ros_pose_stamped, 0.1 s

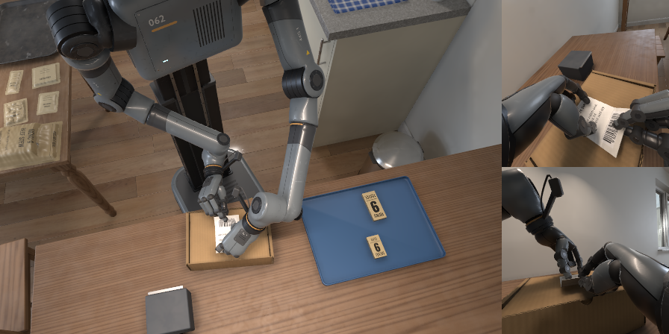R 393 -98 103, 87 -4 -49, 31 -73 61, 0, tips 16 42 123, 24 52 124, 6 45 64, -14 43 57. L 462 -118 101, -34 -7 -94, -45 89 10, 23, tips 17 -19 123, 26 -73 124, 6 -43 75, -13 -40 66. Base. Camera 786 -188 1147, -43 21 -88, 48 87 -3
right_pose: {position: {x: 0.3929, y: -0.0980, z: 0.1033}, orientation: {x: 0.807, y: 0.307, z: 0.464, w: 0.198}}
right_gripper: {position: 0.0000}
right_thumb: {thumb_x: 0.0163, thumb_y: 0.0416, thumb_z: 0.1229}
right_index: {index_x: 0.0239, index_y: 0.0518, index_z: 0.1240}
right_middle: {middle_x: 0.0056, middle_y: 0.0448, middle_z: 0.0641}
right_ring: {ring_x: -0.0135, ring_y: 0.0426, ring_z: 0.0570}
left_pose: {position: {x: 0.4621, y: -0.1179, z: 0.1010}, orientation: {x: 0.239, y: -0.955, z: -0.007, w: 0.174}}
left_gripper: {position: 0.0229}
left_thumb: {thumb_x: 0.0169, thumb_y: -0.0189, thumb_z: 0.1233}
left_index: {index_x: 0.0259, index_y: -0.0730, index_z: 0.1244}
left_middle: {middle_x: 0.0056, middle_y: -0.0435, middle_z: 0.0745}
left_ring: {ring_x: -0.0131, ring_y: -0.0402, ring_z: 0.0665}
base: {forward: 0.0000, left: 0.0000, turn_left: 0.000}

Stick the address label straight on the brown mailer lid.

right_pose: {position: {x: 0.3926, y: -0.0980, z: 0.1036}, orientation: {x: 0.807, y: 0.307, z: 0.464, w: 0.198}}
right_thumb: {thumb_x: 0.0185, thumb_y: 0.0508, thumb_z: 0.1195}
right_index: {index_x: 0.0229, index_y: 0.0436, index_z: 0.1205}
right_middle: {middle_x: 0.0056, middle_y: 0.0447, middle_z: 0.0641}
right_ring: {ring_x: -0.0135, ring_y: 0.0430, ring_z: 0.0564}
left_pose: {position: {x: 0.4612, y: -0.1165, z: 0.0959}, orientation: {x: 0.234, y: -0.957, z: 0.027, w: 0.170}}
left_gripper: {position: 0.0243}
left_thumb: {thumb_x: 0.0170, thumb_y: -0.0188, thumb_z: 0.1233}
left_index: {index_x: 0.0259, index_y: -0.0758, index_z: 0.1252}
left_middle: {middle_x: 0.0056, middle_y: -0.0435, middle_z: 0.0747}
left_ring: {ring_x: -0.0133, ring_y: -0.0401, ring_z: 0.0657}
base: {forward: 0.0001, left: 0.0000, turn_left: 0.000}
